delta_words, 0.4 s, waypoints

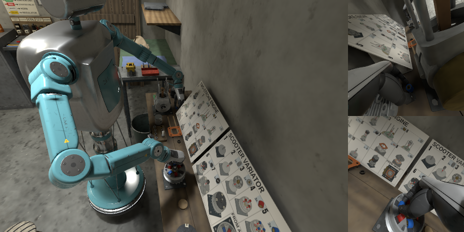R 43 739 496, -3 99 17, 99 0 15, 2, tips 15 35 124, 16 59 125, 7 45 62. L 68 821 1041, -16 98 -8, -49 0 87, 16, tips 15 -25 125, 15 -69 125, 7 -43 74. Base. Camera 836, 4 66 75, 100 -6 0

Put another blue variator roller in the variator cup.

R right 0 tipaway 0 close 2t501505499i501495499m500499501 L tipaway 0 close 4t500496499i500504500m500500500 B500500500
